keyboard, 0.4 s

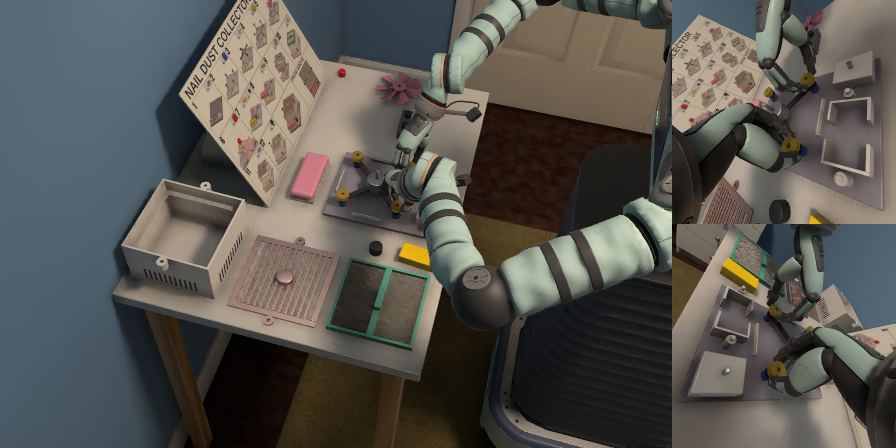R 159 1119 1042, 1 100 1, -75 1 -66, 17, tips 11 25 104, 20 54 105, 6 54 105. L 128 1119 935, 0 100 -1, 54 -1 -84, 17, tips 12 -25 104, 20 -55 105, 5 -54 105. Base. Camera 1166, 1 78 62, 100 -1 0

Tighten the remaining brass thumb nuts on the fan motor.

R> r1 e43 j1 x15 L> a1 s1 e44 x15 thumb 0 -1 0
